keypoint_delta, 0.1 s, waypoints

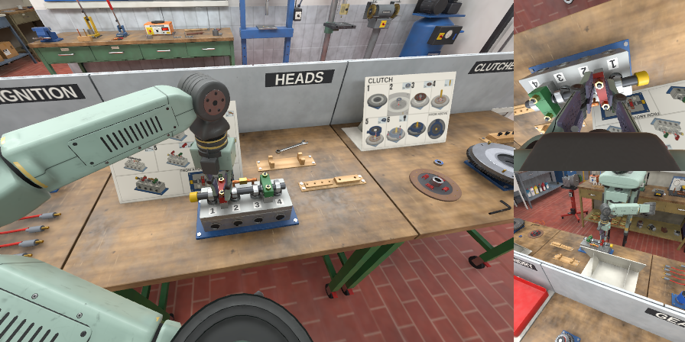R -92 389 334, 0 100 0, -99 0 10, 21. Base. Head -10 44. Camera 544, 0 69 72, 100 0 0

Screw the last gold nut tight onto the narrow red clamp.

R500500500499500513501500486 B500500500 E501500
